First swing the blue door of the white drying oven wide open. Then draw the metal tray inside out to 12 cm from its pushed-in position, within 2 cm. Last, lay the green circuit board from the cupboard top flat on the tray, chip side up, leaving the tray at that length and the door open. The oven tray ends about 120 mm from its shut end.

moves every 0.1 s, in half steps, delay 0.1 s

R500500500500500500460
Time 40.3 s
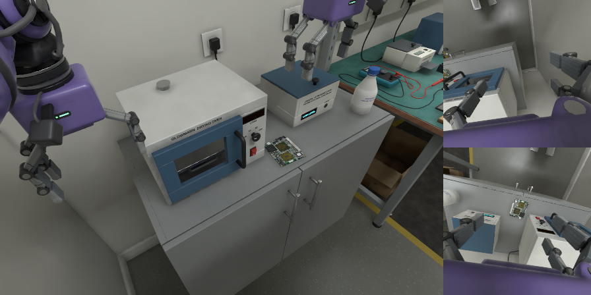C544 R549568385500600500414500449128e628519358 L440574320500600500414500449128e440526237

R497504497497506505460
R492512491491514510460
R487520482484524518500
R482528476479532525460
R481530474477536529460
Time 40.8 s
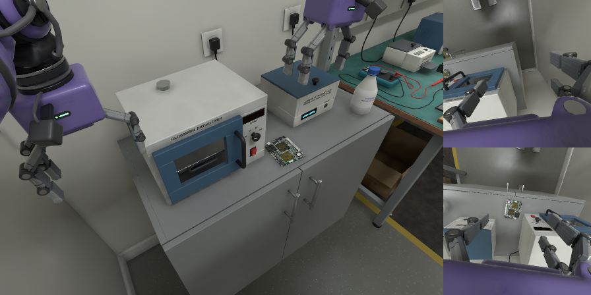C544 R547571382489599492409487462107e631521358 L440574320500600500414500449128e440526237

R480530475476538530460
R480530475474538532463
R480532475474538532500
R480530475477538532500
R478530474477540532500
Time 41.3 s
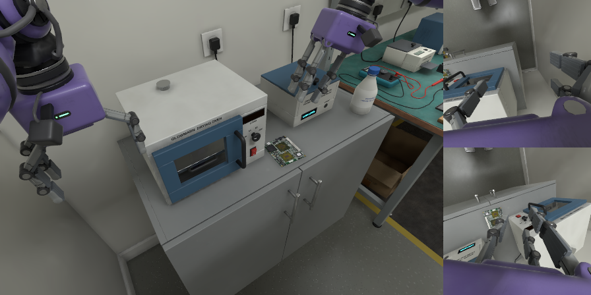C544 R541580375457588481410457501040e644528356 L440574320500600500414500449128e440526237

R480530473474540532500e550512476
R481530474474538532500
R480530475477538532500
R480532475476538530500
R480530475476538530500
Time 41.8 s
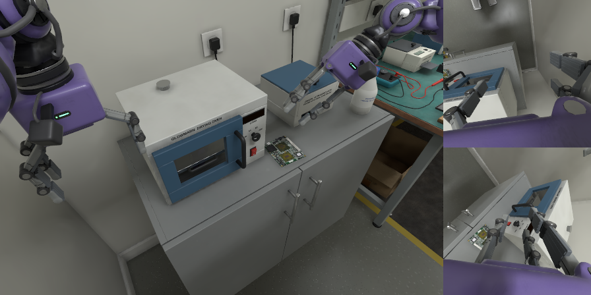C544 R535589368425565486437438546040e659533349 L440574320500600500414500449128e440526237

R481530477476538530500
R481530477477538532500
R480530475477538532500
R481530477476538530500
R481530477476538530500
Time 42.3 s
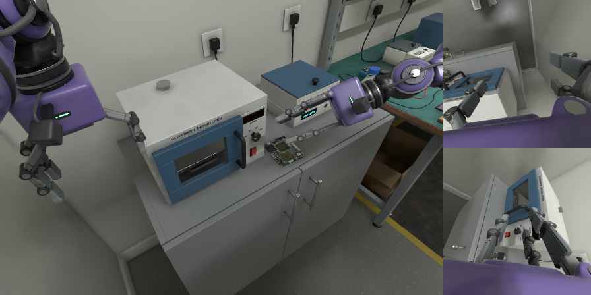C544 R530596362409541502474438574040e663537347 L440574320500600500414500449128e440526237

R480530475476538530500e488562517 Le500500500
R481530477476538530500
R482530478476538530500
R482528478477538532500
R482530478476538530500
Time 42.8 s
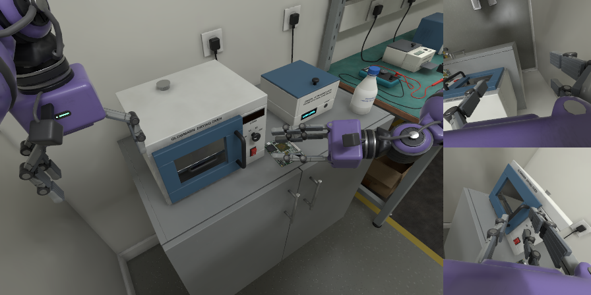C544 R525604356406518529519456588040e659554352 L440574320500600500414500449128e440526237

R481530480477538529500
R477530482477538529500
R476530486476540530500
R468530496477538529500e419620484
R454526510481534527500
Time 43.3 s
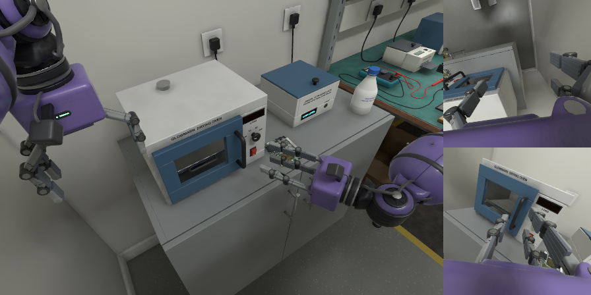C544 R518614351421502562561490578040e638593352 L440574320500600500414500449128e440526237

R445518530487524519500
R440508547
R449500548
R465498537
R481498521
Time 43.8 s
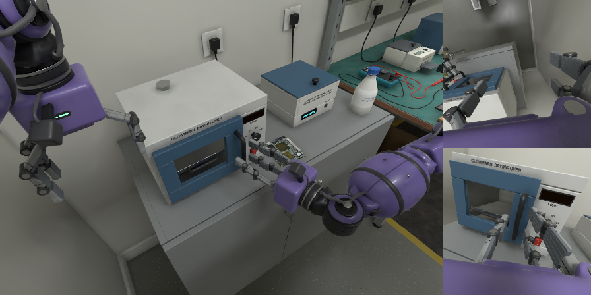C544 R505616360429500570570501571040e625601351 L440574320500600500414500449128e440526237

R492498509
hold
R500500500
R500500500500500500460
hold
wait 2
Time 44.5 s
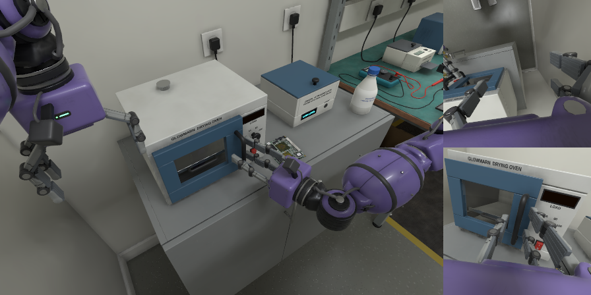C544 R503616362428500570570500572040e624600352 L440574320500600500414500449128e440526237

hold
hold
hold
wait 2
R501500489
R505500475
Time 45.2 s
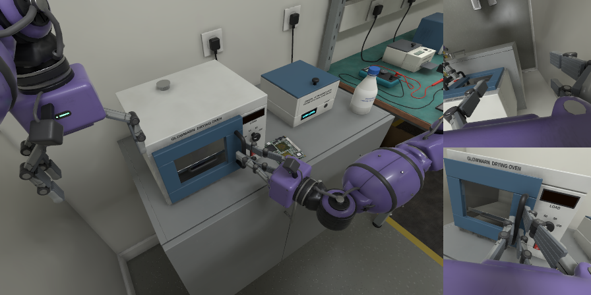C544 R504616362429500570570500571011e624601352 L440574320500600500414500449128e440526237

R509500445500496500500
R516502406
R512502389500494500500
R497502399499494498500
R486502405
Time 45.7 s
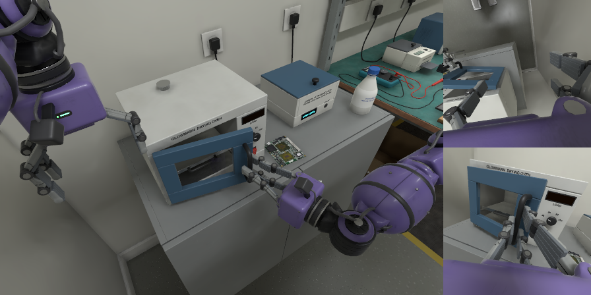C544 R507616347428499570570501572012e623608347 L441573319500600500414500449128e440526237

R478502404500494497500
R469502403502494499500
R460502408502494499500
R451500413500494497500
R445500418
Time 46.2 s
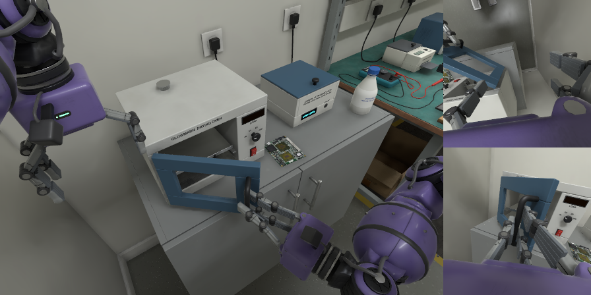C544 R502616321426499567567501574011e610622336 L441574320500600500414500449128e440526237

R448500431500496497500
R456500451
R473500471
hold
hold
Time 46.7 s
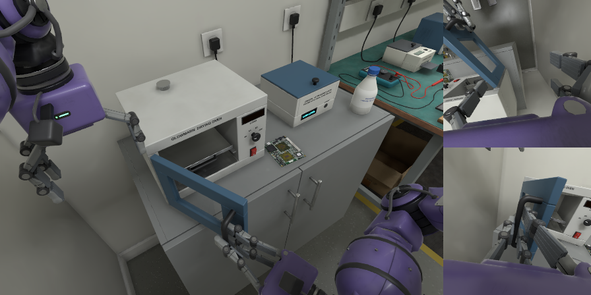C544 R490616305425500566566501575011e594629324 L440574320500600500414500449128e440526237

R500500500502498499515
R499500498
hold
R497500497
hold
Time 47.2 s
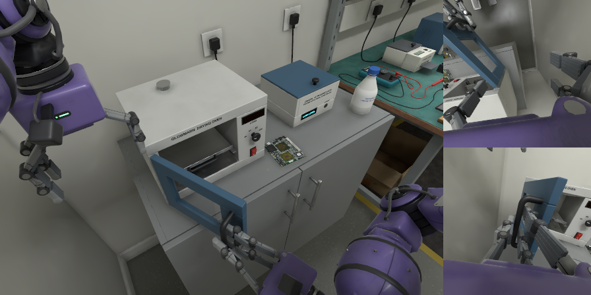C544 R490616304424499565565501576020e594629324 L440574320500600500414500449128e440526237

hold
R502500496
R514500486
R531500474499498498500e512504495
R553496469503492495500e528500508
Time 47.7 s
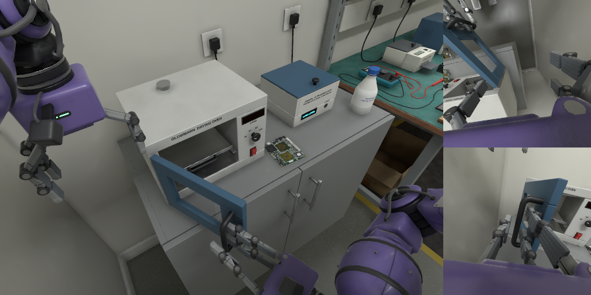C544 R491616303424500565565500576027e594630324 L440574320500600500414500449128e440526237

R568490475509488490500e546492524
R562494500513484484500e558472551
R547496528516480482500
R537500545517478480500
R534502550517478480500
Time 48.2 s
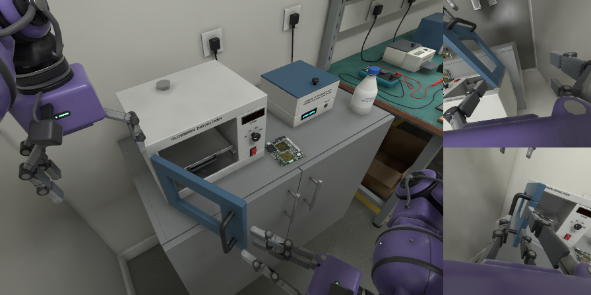C544 R507615302415504553552484584027e611619338 L440574320500600500414500449128e440526237

R531502553517478480500
R522502552519478482500
R505502550519478482500e544394559
R486502548520480481500e519400551
R456500541520482481500e482422538
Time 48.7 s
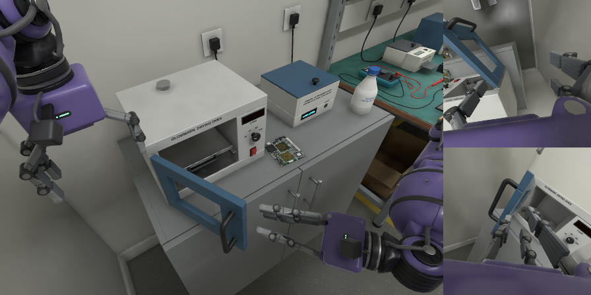C544 R512615316407513536529461588027e626592356 L441574320500600500414500449128e440526237

R432500525520488483500e443452529
R431500492515500487500
R440502459512510490500
R447500443509514492500
R450500443508516494500
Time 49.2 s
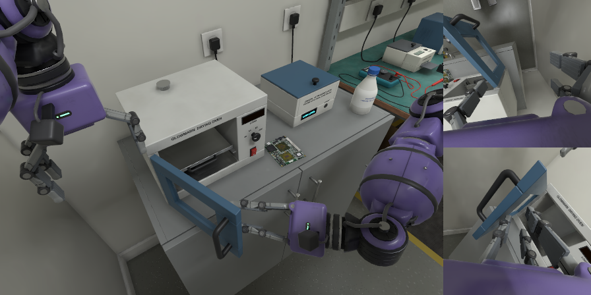C544 R496616315409519536520445581027e602594356 L440574320500600500414500449128e440526237

R454500447506518495500
R454500455505520493500
R455500459505520493500
R457500463505520496500
R464500470503516497500
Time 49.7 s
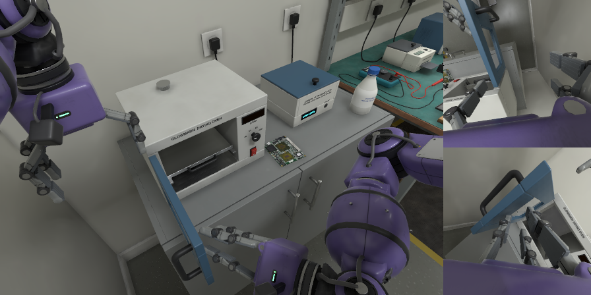C544 R483616302418522553531439573026e574606340 L440574320500600500414500449128e440526237

R474500478503512497500
R485498489
R495498497500502500500
R500500500
hold
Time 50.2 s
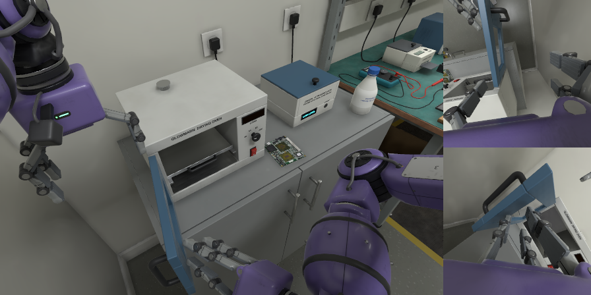C544 R478615298423522559536438570027e567608334 L440574320500600500414500449128e440526237

R504500502
R517500514503500495500e508488516
R531500531507502489500
R538502549513502481500
R536502561516504476500
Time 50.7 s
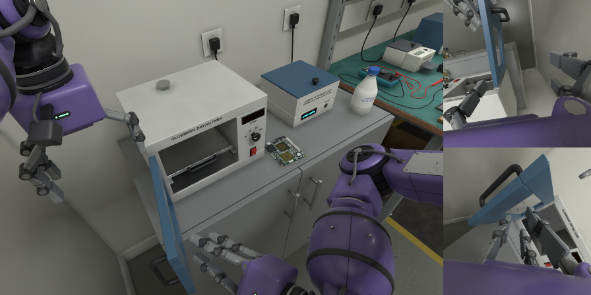C544 R481615301424523560534435568027e570606337 L440574320500600500414500449128e440526237

R522502565518504472500
R510502562518504472500
R503502560519504473500
R502502558518506472500
R500502560518506472500
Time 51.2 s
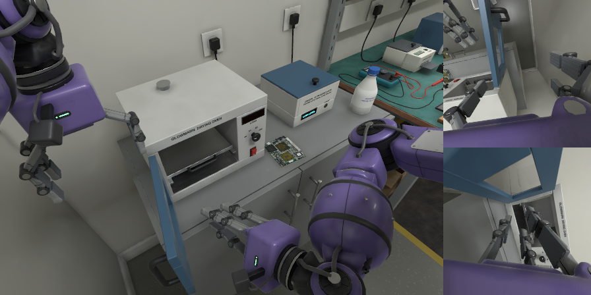C544 R487616320434531568515416553027e575594348 L440574320500600500414500449128e440526237

R499502558518504472500
R499504561518504472500
R497504562518504472500e494448521
R494508570518504472500e485426523
R487510576516504476500e480416519
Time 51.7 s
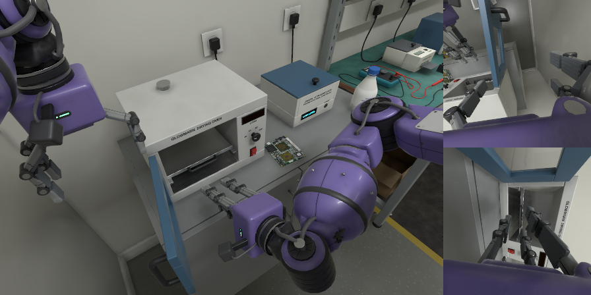C544 R487617335444534576495408538027e574585353 L440574320500600500414500449128e440526237

R476518577512502483500e475412513
R467524577507502489500e474424506
R465524571e486458502
R466522557499500498500
R475518542
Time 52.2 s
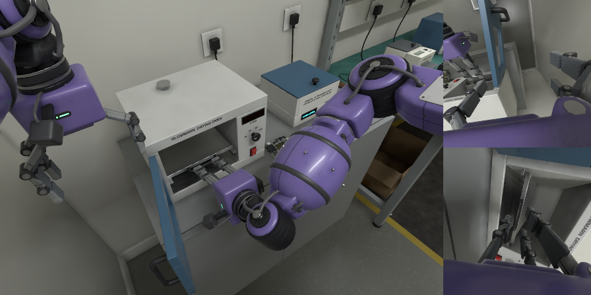C544 R480622355451533581483406529027e568566355 L440574320500600500414500449128e440526237

R483514527
R490508513
hold
hold
hold
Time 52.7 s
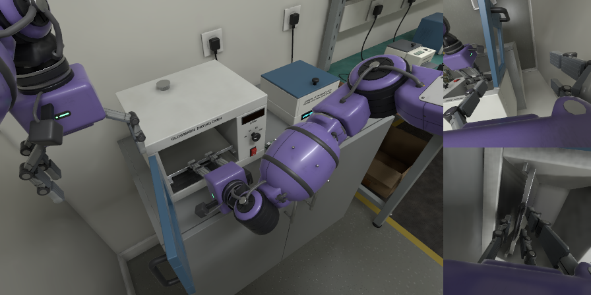C544 R475625362451534580482406529026e568566355 L440574320500600500414500449128e440526237

R500500500500500500474
hold
hold
hold
hold
hold
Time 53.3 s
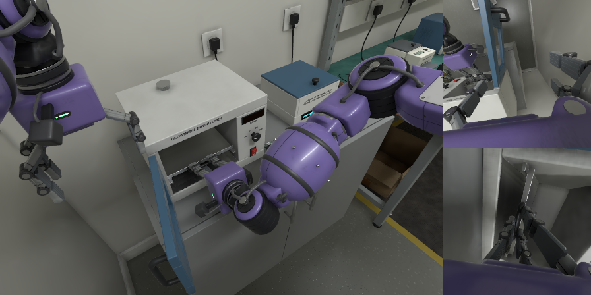C544 R475625362451534580484406530010e568567355 L440574320500600500414500449128e440526237

R502502496
R505500488
R514500476500498497500
R527500454
R537500435500498497500
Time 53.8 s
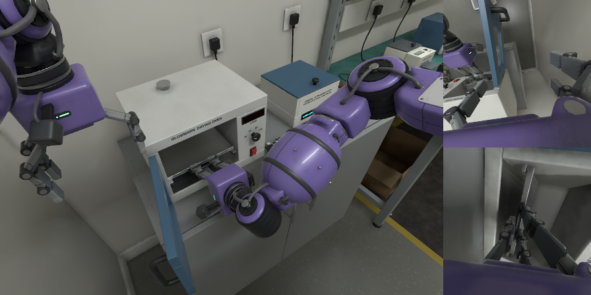C544 R477625360451533580485406530009e569568355 L440574320500600500414500449128e440526237

R542500429
R541500430502500499500
R541500430
R539500431500500500500
R532500445
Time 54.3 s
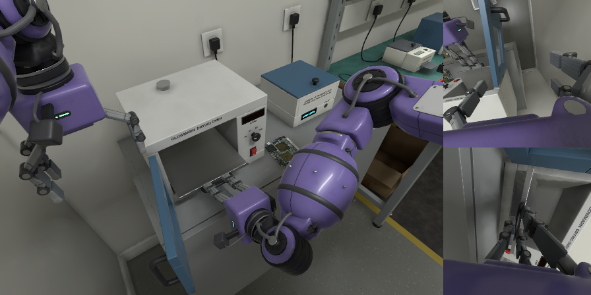C544 R488625341450532581486405529009e566573352 L440574320500600500414500449128e440526237

R524500460
R512500477
hold
hold
hold
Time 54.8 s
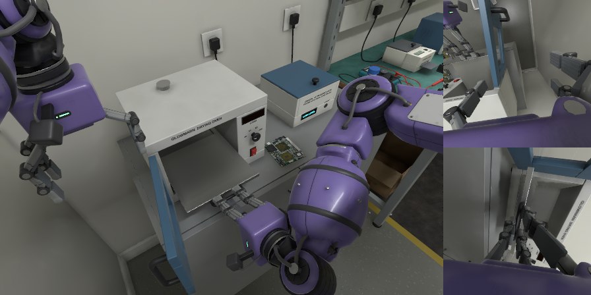C544 R492625334450532581486405529009e564575351 L440574320500600500414500449128e440526237

R500500497496500498540
R500500497495500497540
R500500497495500497540
R500500497495500497540
R500498500495500497540
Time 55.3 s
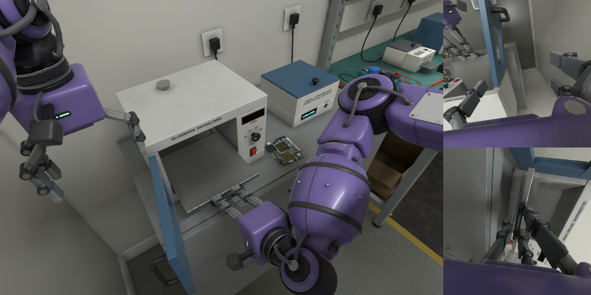C544 R492625334451535580485406531024e565574351 L440574320500600500414500449128e440526237

R502498499496500498540
R508492485499500498540
R520486471499498498540e487484497
R533480468494484499540e506458513
R543482477490470501500e542444535
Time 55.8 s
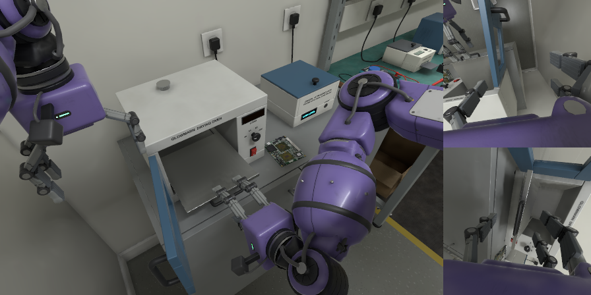C544 R495623329449538577482408534098e564572352 L440574320500600500414500449128e440526237

R541492500486460502500
R535500517483454501500
R532502526482452500500
R530504527483450498500
R529502525482450500500
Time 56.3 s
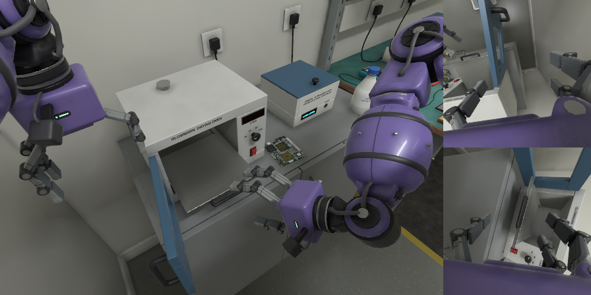C544 R506622332422547542467413536109e597551365 L440574320500600500414500449128e440526237

R532502526482450500500
R534502529483448498500
R534504532485448497500
R537504535485448494500
R540506539488450489500
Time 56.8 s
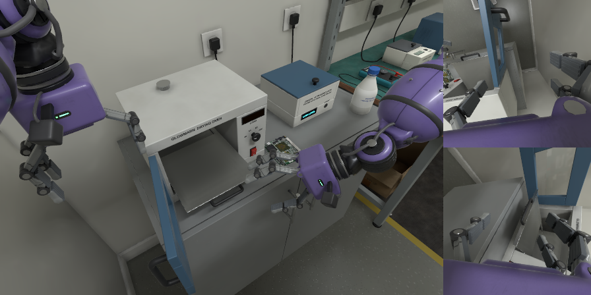C544 R513622338414551499451418530109e627541364 L440574320500600500414500449128e440526237

R547506547493452482500
R548506551498452478500
R549504556505456475500
R549504558514462470500
R546502558520468465500
